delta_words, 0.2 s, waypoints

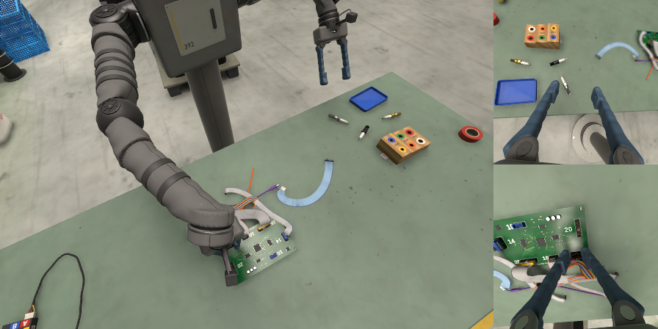R -107 658 170, -2 100 8, -89 2 -46, 24. L 260 523 695, 16 78 -60, -95 -4 -31, 70. Camera 692, -7 83 56, 100 9 0

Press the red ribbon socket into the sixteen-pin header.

R right 1 down 1 near 2 tipaway 0 close 6 L right 0
